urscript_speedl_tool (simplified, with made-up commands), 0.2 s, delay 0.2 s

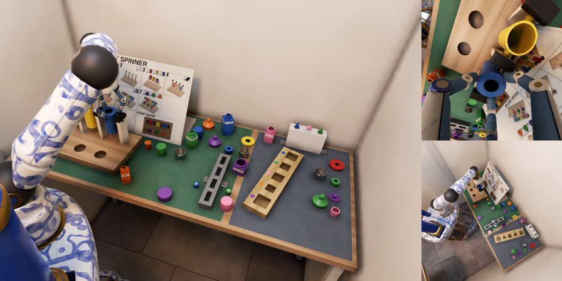R -337 672 920, 2 100 5, 34 -5 94, 53, tips 0 -36 146, 30 17 146, -29 16 146. Base. Camera 838, 3 66 75, 100 -5 0

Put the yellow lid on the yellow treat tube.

speedl(in_tool([0.000, 0.000, 0.000, 0.00, 0.00, 0.00]), a=5)
rq_move(153)
set_thumb([0.000, 0.000, 0.000])
set_index([0.000, 0.000, 0.000])
set_middle([-0.012, 0.009, 0.000])
set_base([0.000, 0.000, 0.00])
